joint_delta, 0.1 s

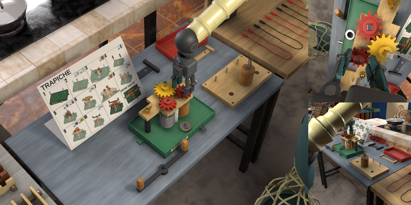R joints 123 12 63 101 -59 -67 -6, 652 139 184, 0 1 -100, 99 -14 0, 52. Torso joints 582. Base. Camera 43 1128 1407, 40 -52 -75, -80 -61 0

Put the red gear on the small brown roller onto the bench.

R500499500500500500500460 B500500500
